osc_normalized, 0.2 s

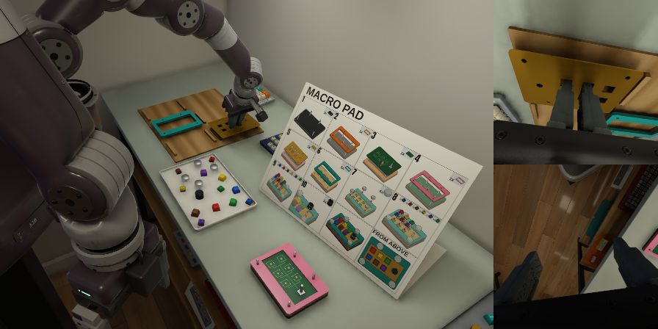R 327 -187 242, -1 0 -100, 30 95 0, 94. L 339 577 37, -26 32 -91, -79 -61 1, 12. Base. Camera 501 -426 683, -10 77 -63, 99 12 -1

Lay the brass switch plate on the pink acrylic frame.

[0.000, 0.000, 0.000, 0.000, 0.000, 0.000, -1.00, 0.021, -0.065, 0.228, -0.001, 0.000, -0.085, 1.00, 0.000, 0.000, 0.000]
